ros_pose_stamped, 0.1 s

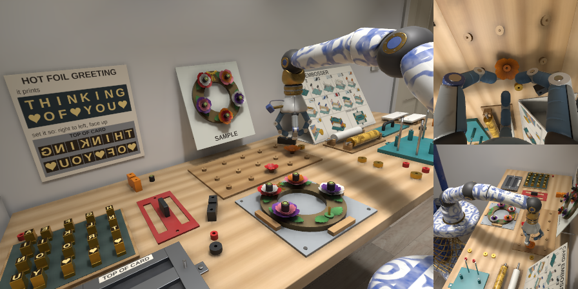R 634 -161 70, -1 0 -100, 76 -65 0, 35, tips 0 -25 133, 22 13 132, -22 13 132. Base. Camera 54 457 344, 83 -45 -32, -50 -86 -9
pose: {position: {x: 0.6335, y: -0.1608, z: 0.0699}, orientation: {x: 0.908, y: 0.418, z: -0.004, w: 0.000}}
gripper: {position: 0.0351}
thumb: {thumb_x: 0.0000, thumb_y: -0.0255, thumb_z: 0.1326}
index: {index_x: 0.0220, index_y: 0.0132, index_z: 0.1324}
middle: {middle_x: -0.0221, middle_y: 0.0128, middle_z: 0.1323}
base: {forward: 0.0000, left: 0.0000, turn_left: 0.000}

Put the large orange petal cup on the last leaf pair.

pose: {position: {x: 0.6336, y: -0.1605, z: 0.0702}, orientation: {x: 0.908, y: 0.419, z: -0.003, w: 0.001}}
gripper: {position: 0.0353}
thumb: {thumb_x: 0.0000, thumb_y: -0.0255, thumb_z: 0.1333}
index: {index_x: 0.0219, index_y: 0.0132, index_z: 0.1324}
middle: {middle_x: -0.0221, middle_y: 0.0128, middle_z: 0.1333}
base: {forward: 0.0001, left: -0.0001, turn_left: 0.000}
